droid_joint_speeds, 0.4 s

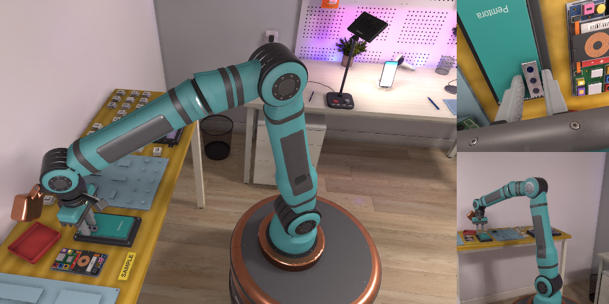R joints -36 9 103 0 67 25, 605 390 39, 1 0 -100, -19 98 0, 24. Camera 63 769 809, 24 -70 -67, -95 -32 0

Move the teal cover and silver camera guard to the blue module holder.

[0.00, -0.01, -0.02, 0.00, 0.03, 0.00, 1.00]
